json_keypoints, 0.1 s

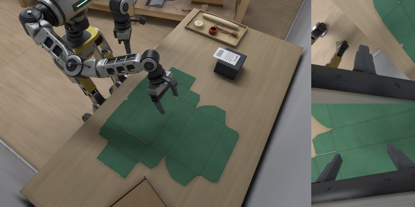R 678 -153 990, 42 0 -91, 0 -100 0, 96. L 382 -32 1026, 14 -7 -99, 53 -84 14, 0. Base. Camera 886 -568 1696, -30 45 -84, 84 55 0
{"right": {"points": [627.6, -152.7, 1099.0, 678.1, -95.0, 990.0, 678.7, -211.0, 990.6]}, "left": {"points": [366.0, -23.3, 1144.7, 387.6, -40.5, 1027.5, 377.0, -23.8, 1024.8]}, "base": [0.0, 0.0, 0.000]}

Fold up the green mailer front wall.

{"right": {"points": [627.5, -152.7, 1067.9, 678.1, -94.9, 958.9, 678.6, -210.9, 959.4]}, "left": {"points": [333.1, -26.4, 1140.4, 363.6, -42.9, 1025.1, 349.5, -29.3, 1021.1]}, "base": [-0.1, 0.0, 0.000]}
